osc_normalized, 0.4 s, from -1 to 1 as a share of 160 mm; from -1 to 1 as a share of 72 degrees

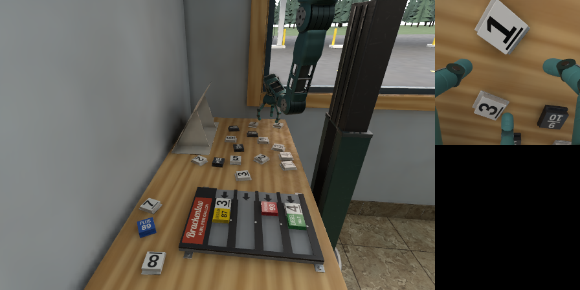R 167 -367 62, 2 1 -100, 30 95 2, 98, tips 0 -57 152, 50 29 153, -50 29 153. Base. Camera 300 976 573, 12 -88 -47, -99 -13 -1

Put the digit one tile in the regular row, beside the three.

[-0.345, -0.132, -0.095, -0.006, 0.008, -0.082, -0.33, 0.000, 0.000, 0.000, 0.000, 0.000, 0.000, 0.000, 0.000, 0.000, 0.000, 0.000, 0.000]
